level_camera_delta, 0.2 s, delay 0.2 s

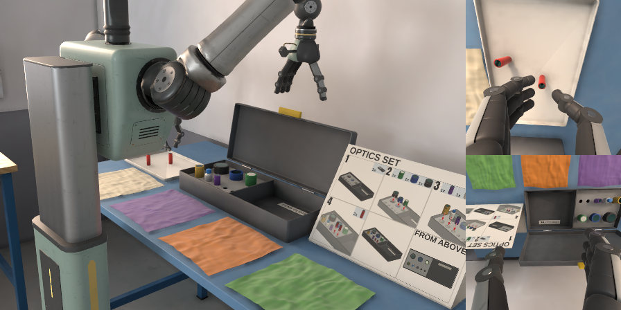R 205 237 1380, 0 100 0, -69 0 72, 126, tips 0 -75 145, 23 74 147, 0 74 147, -23 74 147. L -242 562 1899, 0 100 0, 76 0 65, 27, tips 0 23 145, 23 -22 146, 0 -22 146, -23 -22 146. Base. Camera 647, 1 30 95, 100 -2 0

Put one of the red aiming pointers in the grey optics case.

R500500500 L500529499500500500496t500497499i500502500m500502500r500502500 B500500500
